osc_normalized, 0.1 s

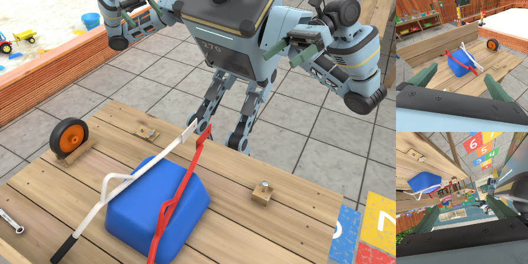R 337 -196 332, 15 89 -44, -98 20 8, 110. L 388 348 376, 84 -37 -39, -50 -80 -33, 110. Base. Camera 1055 568 758, -57 -42 -70, -59 80 0

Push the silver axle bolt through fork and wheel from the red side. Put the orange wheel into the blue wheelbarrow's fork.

[0.000, 0.000, 0.000, 0.000, 0.000, 0.000, -1.00, 0.000, 0.000, 0.000, 0.000, 0.000, 0.000, -1.00, 0.043, 0.101, -0.010]
